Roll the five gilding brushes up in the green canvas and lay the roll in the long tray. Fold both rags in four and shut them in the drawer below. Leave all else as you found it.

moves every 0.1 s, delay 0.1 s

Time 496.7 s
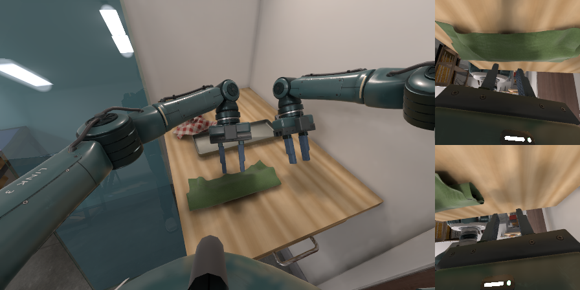C542 R561591336518575436592510538037e587525309 L512591326510575435599489503038e452548310 E498542

R488499497506485510500 L492499495511511493500
R488499497506485510504e506490495 L492499495511511493505
R487499496506485511500 L491499496511511493500
R487499496506486511505 L492499496510511493505
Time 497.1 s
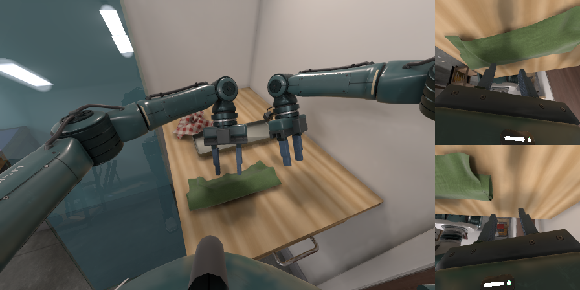C542 R556590334519583447579519558046e590521307 L509590324508584447597480485047e443547310 E498542

R487499497506486510500 L492499496510511493500
R486499497506485510505 L492499495510511493505
R487499497506485510500 L492498495511511493500e479495498
R487499497506485511504 L493498495511511494504e479494497
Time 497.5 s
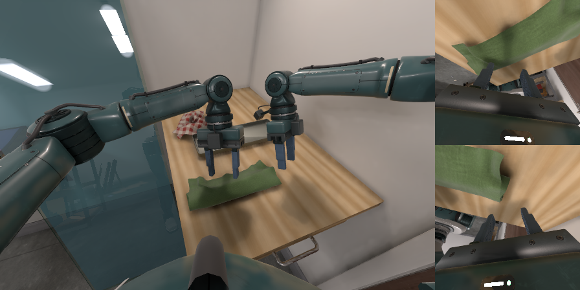C542 R550590333516590459561523576056e593520305 L505590322510591459590475466057e434546310 E498542

R487499497506485510500 L493499496510511495500
R486499496506485510503 L493501496509512495503
R487501496506484508500 L495502496509514497500
R488503497506484506503e502497498 L496503496508515499503
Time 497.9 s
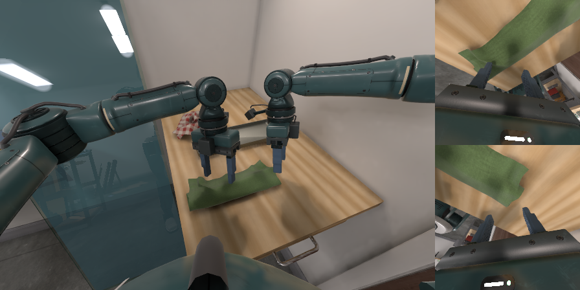C542 R545590331512595471539523589063e596520304 L503590320509595471581475447064e428545309 E498542

R488504497505483505500e500497499 L496503497508515500500
R488503497505483505503e501499499 L495503497507514500503
R488503497506482506500e502500499 L496503496507515500500
R488504497506483506504 L497503496507515500503
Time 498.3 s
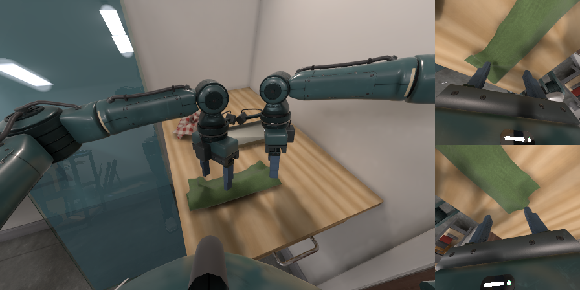C542 R540591330511597480517518597069e596519304 L501591319505598479569481430070e428545309 E498542

R488504497506483505500 L497503497508515500500
R488504496506483505503 L496504497508515500503
R488503496506483506500 L496503497508515500500
R488503496505483506503 L497503497508515500503
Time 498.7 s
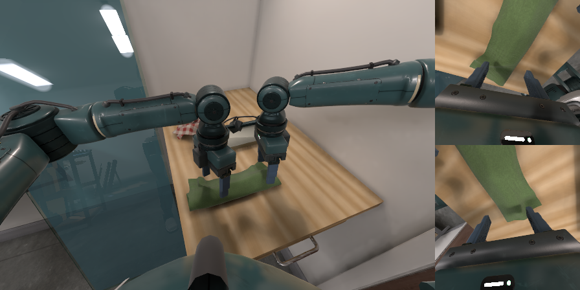C542 R535593329506600492488508599076e598520303 L500593317501600491550492414076e426544308 E498542

R488503497505483505500 L497504497507515500500
R488504497505484505500 L497505497506513500500
R492508498504490503500e501502500 L498509498504508500500
R497512499e500503501 L500511499
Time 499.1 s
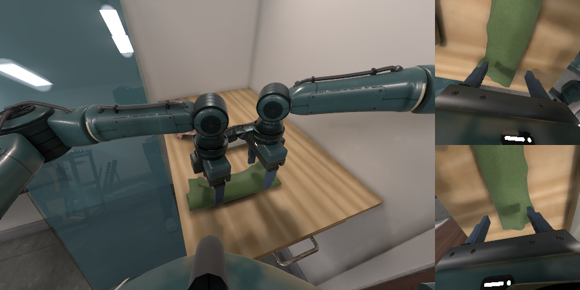C542 R530595327500600500467500594079e598521303 L499595316500600500533500406079e424544308 E498542

R500510500e499502501 L500509500
L500503500
hold
hold
